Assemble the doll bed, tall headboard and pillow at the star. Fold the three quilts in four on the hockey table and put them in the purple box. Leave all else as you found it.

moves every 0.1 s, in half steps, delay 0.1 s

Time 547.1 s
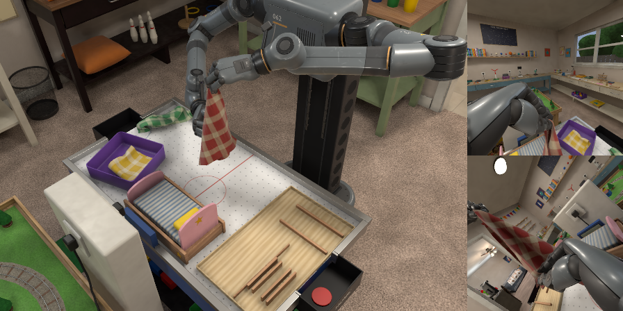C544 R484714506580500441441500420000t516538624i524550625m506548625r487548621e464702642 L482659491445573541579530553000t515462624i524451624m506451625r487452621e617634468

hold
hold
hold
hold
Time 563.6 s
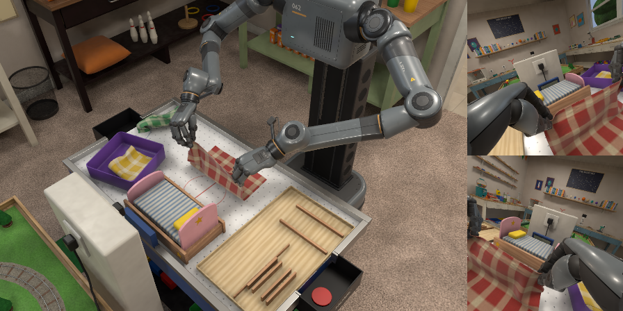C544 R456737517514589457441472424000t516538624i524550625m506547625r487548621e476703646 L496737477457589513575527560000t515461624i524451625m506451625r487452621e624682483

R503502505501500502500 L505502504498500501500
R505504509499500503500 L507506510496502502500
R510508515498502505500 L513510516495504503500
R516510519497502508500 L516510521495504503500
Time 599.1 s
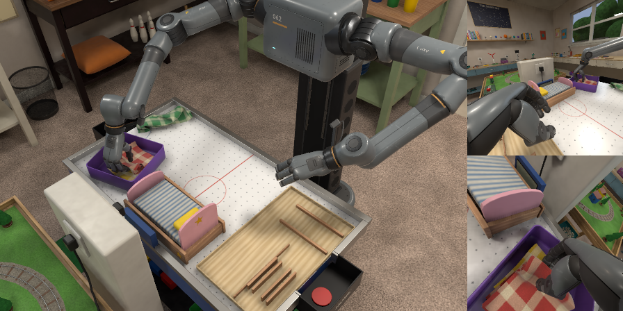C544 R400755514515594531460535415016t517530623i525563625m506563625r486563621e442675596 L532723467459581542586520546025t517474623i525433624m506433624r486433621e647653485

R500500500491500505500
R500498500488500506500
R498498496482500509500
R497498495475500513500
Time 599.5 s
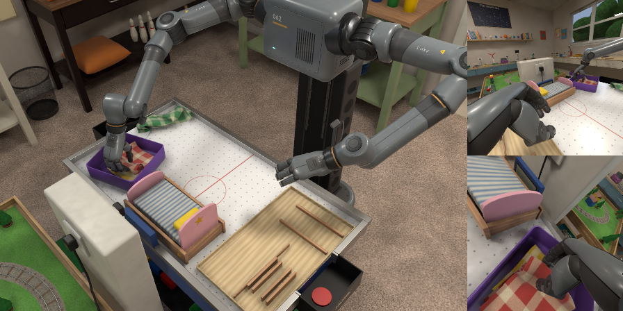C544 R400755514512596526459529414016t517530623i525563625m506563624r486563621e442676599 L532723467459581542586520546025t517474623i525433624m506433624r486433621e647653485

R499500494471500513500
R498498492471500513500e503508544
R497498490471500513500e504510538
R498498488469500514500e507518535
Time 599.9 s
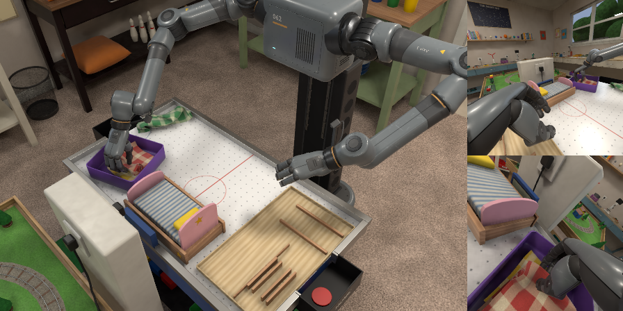C544 R399755511502600504457504410016t517530623i525563625m506563624r486563621e442678611 L532723467459581542586520546025t517474623i525433624m506433624r486433621e647653485

R499496485469500514500
R500492482470500516500
R498486483472500515500
R499474489478500509500
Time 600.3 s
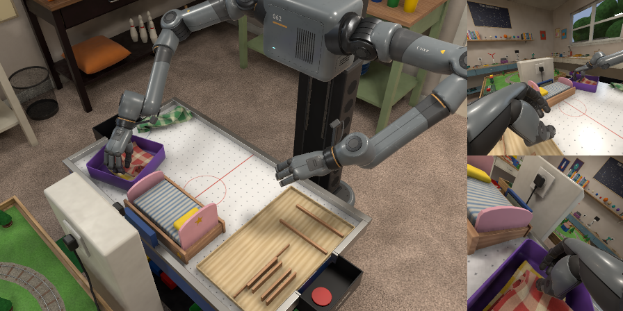C544 R398753507491598482458479411016t517530623i525563625m506563624r486563621e445685617 L532723467459581542586520546025t517474623i525433624m506433624r486433621e647653485

R501462497487502505500
R501452502495502503500
R502450504
R503446505502500499500
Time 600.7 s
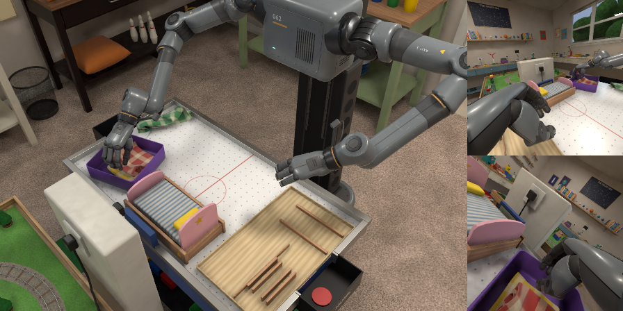C544 R399746506488596473458471414016t517530623i525563625m506563624r486563621e446686621 L532723467459581542586520546025t517474623i525433624m506433624r486433621e647653485

R506448512504498498500
R511452521505498497500
R517460529505500497500
R523466535505500497500
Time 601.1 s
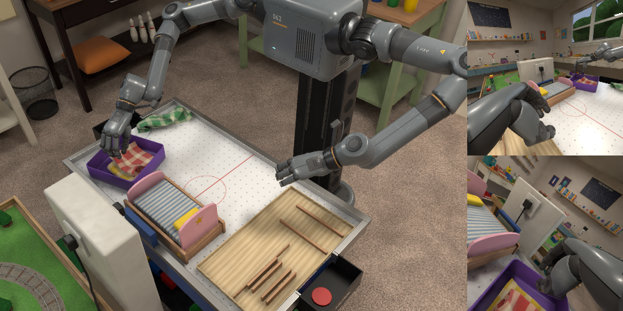C544 R400735508488596475459473413016t517530623i525563625m506563624r486563621e444677625 L532723467459581542586520546025t517474623i525433624m506433624r486433621e647653485

R525472539505500497500e502458538
R526476541
R528480542504500498500
R529484543505500497500
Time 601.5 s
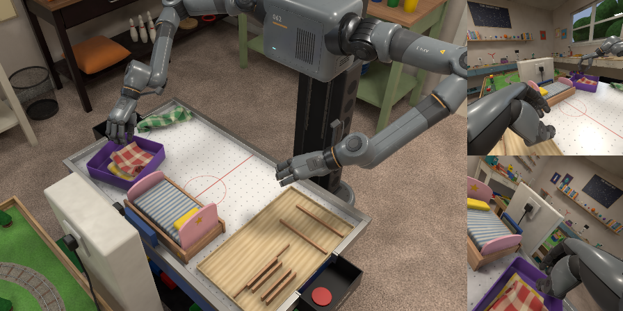C544 R405729517489597478458476412016t517530623i525563625m506563624r486563621e444669633 L532723467459581542586520546025t517474623i525433624m506433624r486433621e647653485

R527488543
R525492539503500496500
R521494532
R515496524502500499500
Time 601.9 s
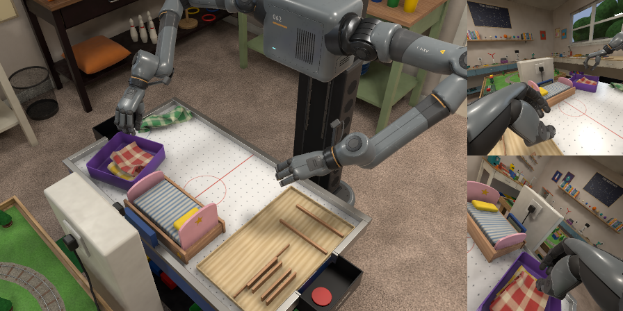C544 R411726526491598481458479412016t517530623i525563625m506563624r486563621e447663641 L532723467459581542586520546025t517474623i525433624m506433624r486433621e647653485

R511500517
R505500509
hold
R500500500
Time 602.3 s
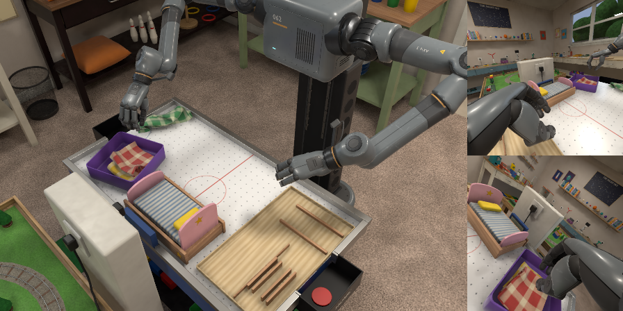C544 R413725530491598482458479412016t517530623i525563625m506563624r486563621e448660645 L532723467459581542586520546025t517474623i525433624m506433624r486433621e647653485

hold
hold
R502500508502496499500t500494500i501506500m500506500r499506500
R503500514502490499500t500488500i501511500m500512500r499510500
R505500522503484501500i501511500r499510500
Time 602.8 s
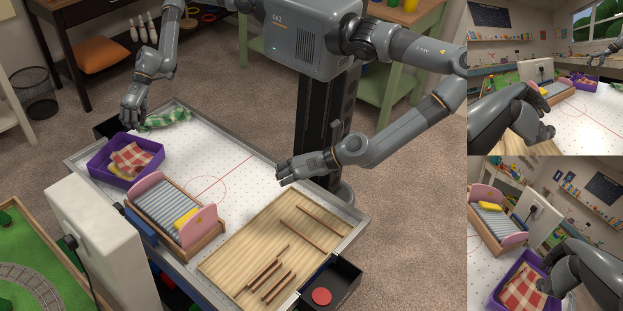C544 R413726530492598482459480411018t517529623i525564625m506564624r486564621e449659645 L532723467459581542586520546025t517474623i525433624m506433624r486433621e647653485

R506500529503478501500r499507500
R509502538504474500500
R510502545504470500500
R511504546504468500500
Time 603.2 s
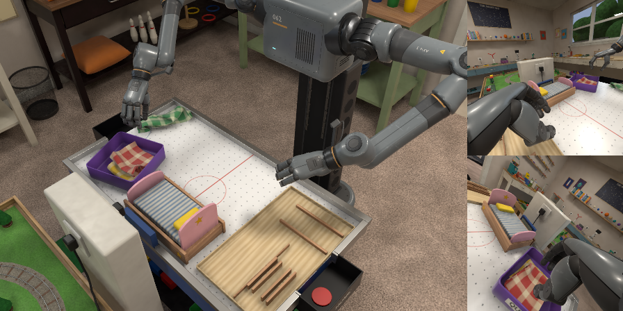C544 R415726538494598484476483405040t517519623i526575625m506575625r485575621e451649648 L532723467459581542586520546025t517474623i525433624m506433624r486433621e647653485

R512504545506468499500
R514506544506466499500
R514506544506466499500
R516508544506466499500
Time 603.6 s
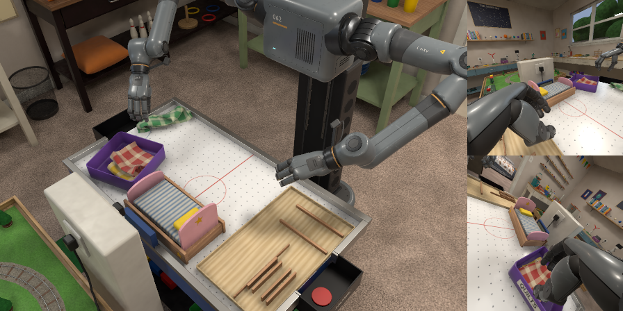C544 R417727548498599486499486401040t517519623i526575625m506575625r485575621e453644650 L532723467459581542586520546025t517474623i525433624m506433624r486433621e647653485

R516508544506466499500
R517508541504464500500
R517510541504464500500
R517510541506466499500
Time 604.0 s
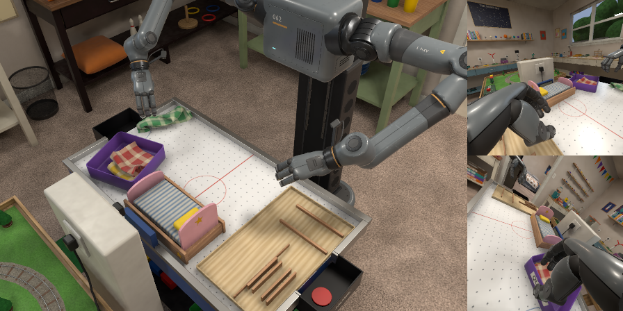C544 R421729557500599489524489404040t517519623i526575625m506575625r485575621e454643651 L532723467459581542586520546025t517474623i525433624m506433624r486433621e647653485

R518512543506468499500
R519512540504466500500
R519512540504466500500
R519512540506468499500
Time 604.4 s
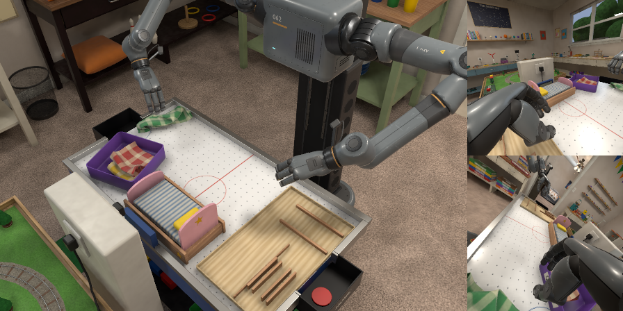C544 R424731565502600493545493411040t517519623i526575625m506575625r485575621e454643651 L532723467459581542586520546025t517474623i525433624m506433624r486433621e647653485

R520514539505468502500
R519518537504466503500
R522522538503466501500
R522524538503468501500
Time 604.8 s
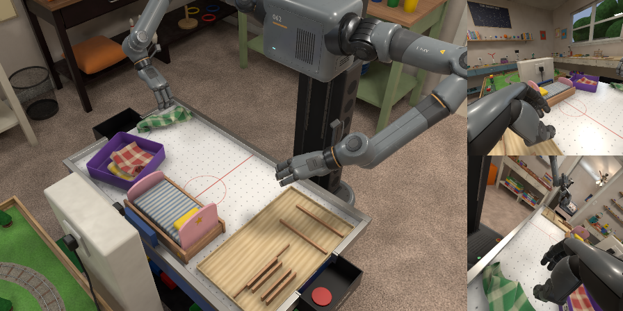C544 R429735574502600497568496427040t517519623i526575625m506575625r485575621e454644651 L532723467459581542586520546025t517474623i525433624m506433624r486433621e647653485

R521528536503468501500
R523530535504466503500
R523532535504468503500
R521528532501472502500
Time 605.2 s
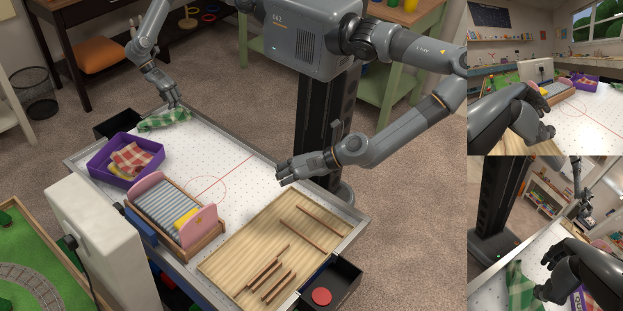C544 R433741583501600499584499445040t517519623i526575625m506575625r485575621e454645651 L532723467459581542586520546025t517474623i525433624m506433624r486433621e647653485

R518524527501476502500
R515518519501482502500
R511514512500488500500
R505508506502494499500
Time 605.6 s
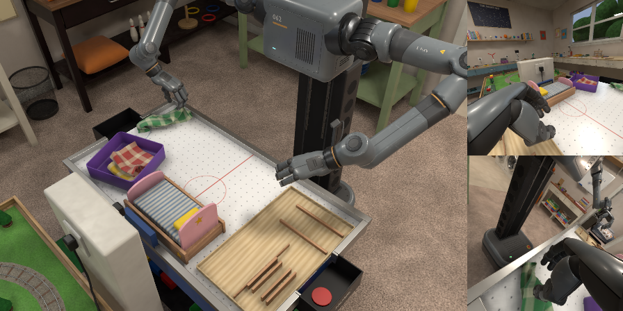C544 R437746588500600500591500459040t517519623i526575625m506575625r485575621e454646652 L532723467459581542586520546025t517474623i525433624m506433624r486433621e647653485

R501502502
hold
hold
R499504498e498494496
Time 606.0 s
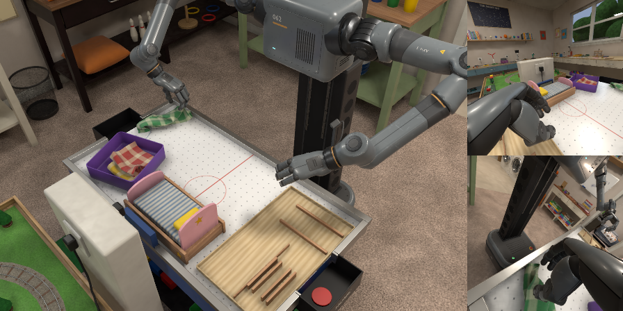C544 R437747588501600501592500461040t517519623i526575625m506575625r485575621e454647651 L532723467459581542586520546025t517474623i525433624m506433624r486433621e647653485

R497510495498500501500
R498516492
R500520491
R498526492
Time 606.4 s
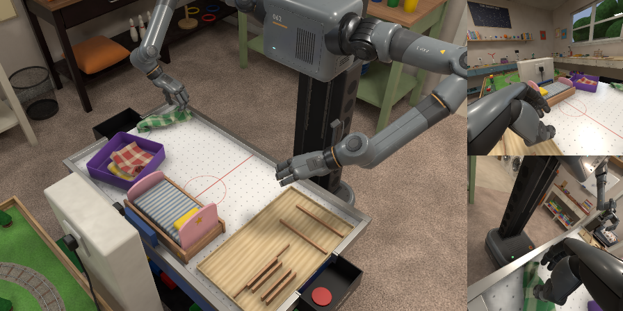C544 R437749587500600500592500461040t517519623i526575625m506575625r485575621e453648650 L532723467459581542586520546025t517474623i525433624m506433624r486433621e647653485

R498530492499500503500
R499530494
R499526498
R500520500
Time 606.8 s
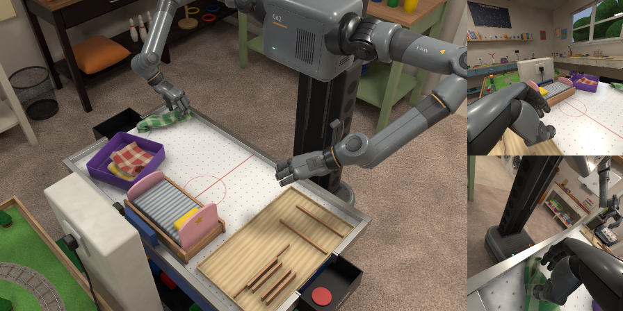C544 R437755586499600500592500461040t517519623i526575625m506575625r485575621e451652648 L532723467459581542586520546025t517474623i525433624m506433624r486433621e647653485

R500512500
R500506500
hold
hold
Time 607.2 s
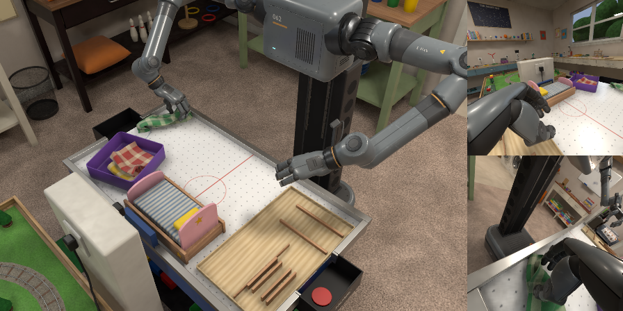C544 R437758586499600500592500461040t517519623i526575625m506575625r485575621e450654648 L532723467459581542586520546025t517474623i525433624m506433624r486433621e647653485

hold
Rt500505500i500495500m500495500r500495500
hold
Rt500505500i500495500m500495500r500495500
Rt500504500i500495500m500495500r500495500
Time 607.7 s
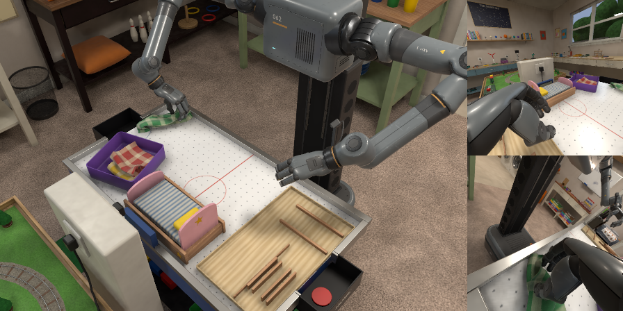C544 R437758586499600500592500461032t517523623i526571625m506571625r485571621e450654648 L532723467459581542586520546025t517474623i525433624m506433624r486433621e647653485

Rt500504500i500495500m500495500r500495500
Ri500495500m500495500r500495500
Rt500504500i500495500m500495500r500495500
Rt500504500i500495500m500495500r500495500
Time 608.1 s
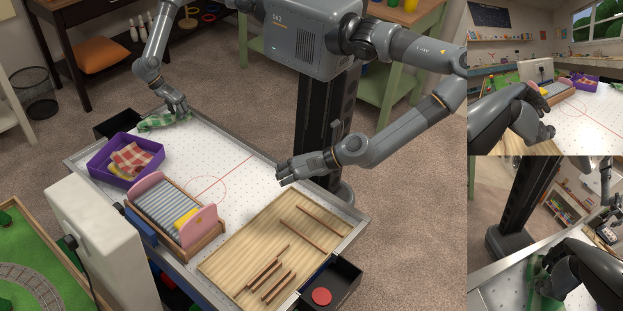C544 R437758586499600500592501461022t517526623i525565625m506565625r486565621e450654648 L532723467459581542586520546025t517474623i525433624m506433624r486433621e647653485

Rt500504500i500495500m500495500r500495500
Rt500504500i499495500m500495500r500495500
Rt500504500i499495500m500495500r500495500
Rt500504500i499494500m500495500r500495500
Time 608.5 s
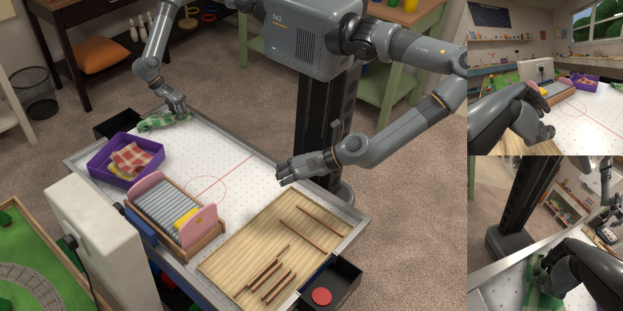C544 R437758586499600500592501461012t517531624i525559625m506559625r486559621e450654648 L532723467459581542586520546025t517474623i525433624m506433624r486433621e647653485

Rt500504500i499494500m500495500r500495500
Rt500505500i499494500m500495500r500495500
Rt500505500i499494499m500494500r500494500
Rt500505500i499494499m500494500r501494500
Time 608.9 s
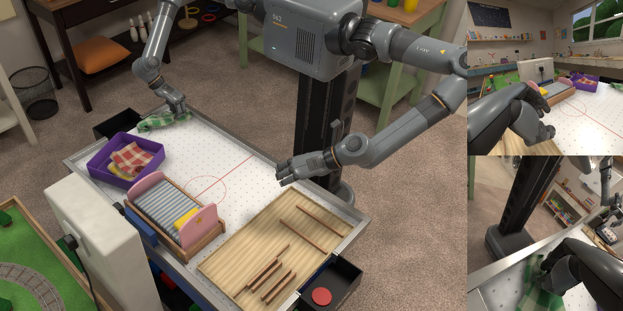C544 R437758586499600500592501461001t517535624i524553625m506553625r487553621e450654648 L532723467459581542586520546025t517474623i525433624m506433624r486433621e647653485

Rt500506500
Rm500496499
Rt501512496i499492497m500495497
Rt502521492i499486495m500492496
Rt504528488i499482492m500490494r500499500
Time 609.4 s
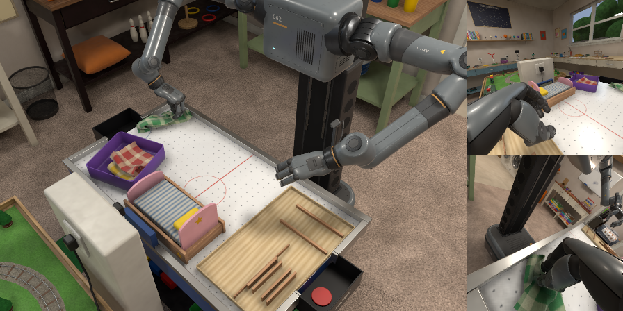C544 R437758586499600500592501461000t516537625i524552625m506550626r487548621e450654648 L532723467459581542586520546025t517474623i525433624m506433624r486433621e647653485

Rm500490495
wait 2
R500494500t504527489
R500486500
R499476498
R499468498501500497500
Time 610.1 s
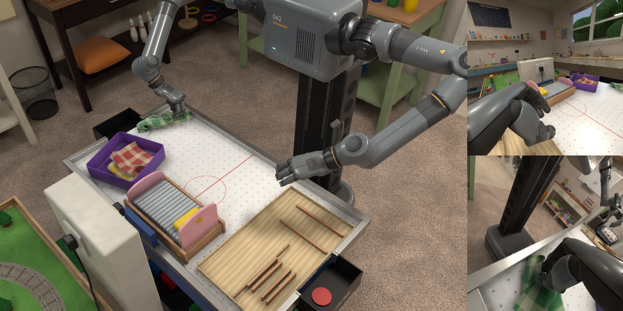C544 R436756586499600500592501461000t515537624i524552625m506550626r487547621e451652648 L532723467459581542586520546025t517474623i525433624m506433624r486433621e647653485

R499460498
R496456497
R497454495
R496452493500502500500
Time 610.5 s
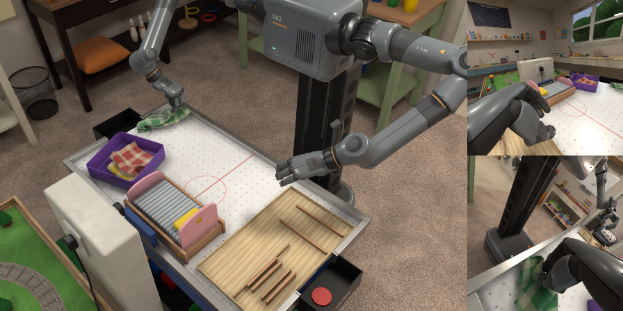C544 R436748585500600500592500461000t515537624i524552625m506550626r487547621e452649649 L532723467459581542586520546025t517474623i525433624m506433624r486433621e647653485

R495452491
R494454489500502500500
R493456486500504500500
R493456486
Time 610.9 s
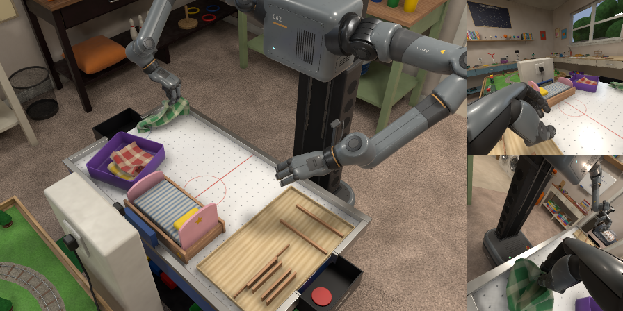C544 R435738583500600500592500460000t515537624i524552625m506550626r487547621e454644651 L532723467459581542586520546025t517474623i525433624m506433624r486433621e647653485

R493456483
R493458481502502499500
R493464481502504499500
R492470484
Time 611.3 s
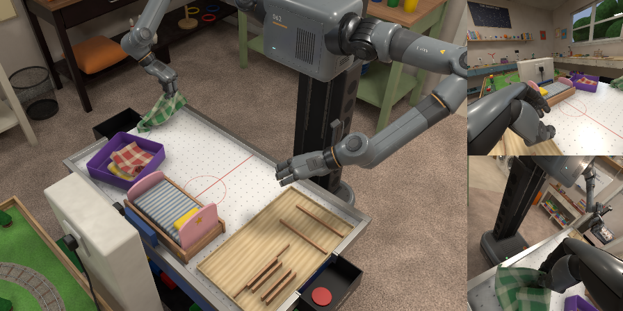C544 R434729580500600500591500458000t515537624i524552625m506550626r487547621e454642651 L532723467459581542586520546025t517474623i525433624m506433624r486433621e647653485

R494478488
R496484493
R498492496
R499498498498502501500
